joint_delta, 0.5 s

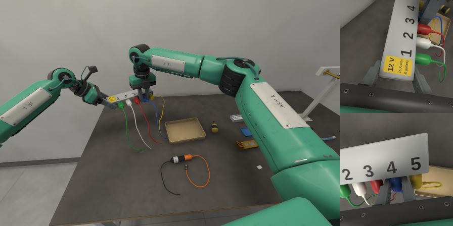R joints 97 15 -92 66 -81 91 -144, 708 -45 204, -1 5 -100, 27 -96 -6, 22. L joints 76 35 -65 83 -83 70 -32, 717 108 201, 18 -62 -76, -96 -28 1, 60. Torso joints 606. Camera 139 -22 585, 73 -20 -65, -26 -96 0

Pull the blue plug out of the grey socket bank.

R482524528510529484491478 L499505500508488485525490
